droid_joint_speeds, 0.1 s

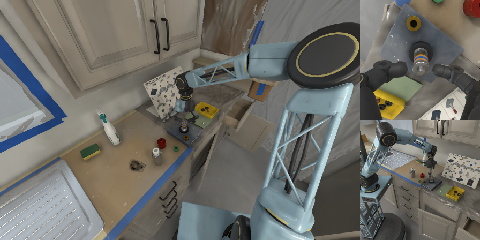R joints 15 33 58 105 -32 60 -37, 609 286 1058, 0 0 -100, -3 100 0, 40, tips 0 -32 158, 30 125 157, 0 31 161, -30 120 161. Torso joints 486. Base. Head 10 44. Camera 21 217 1641, 71 12 -70, 17 -99 0

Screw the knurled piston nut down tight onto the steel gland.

[0.32, 0.15, 0.39, 0.37, -0.28, -0.07, -1.41, 0.73, 0.000, 0.000, 0.000, 0.000, 0.000, 0.000, 0.000, 0.000, 0.000, 0.000, 0.000, 0.000, 0.000, 0.000, 0.000, 0.00, 0.00, 0.00]
